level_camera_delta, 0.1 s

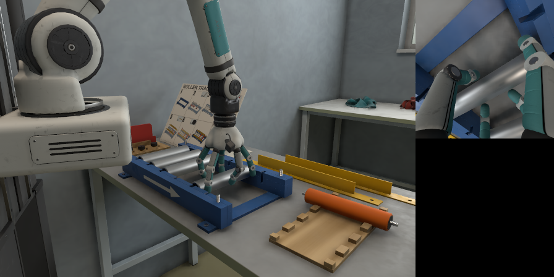R 42 321 789, 0 100 0, -65 0 76, 73, tips 0 -27 146, 86 -28 146, 31 43 147, -31 43 147, -86 -28 146. Base. Camera 378, 0 26 97, 100 2 0

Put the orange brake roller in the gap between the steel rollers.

R500474500500500500501t500500500i500500500m500500501r500500500l500500500
